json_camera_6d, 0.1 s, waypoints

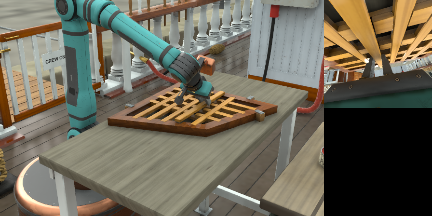R 164 -28 1455, 40 48 79, -80 -24 55, 21. Camera 625, -1 -91 -41
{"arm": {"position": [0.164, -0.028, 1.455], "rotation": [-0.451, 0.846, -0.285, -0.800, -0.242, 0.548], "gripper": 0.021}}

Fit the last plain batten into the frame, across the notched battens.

{"arm": {"position": [0.165, -0.022, 1.459], "rotation": [-0.453, 0.846, -0.283, -0.800, -0.245, 0.549], "gripper": 0.010}}
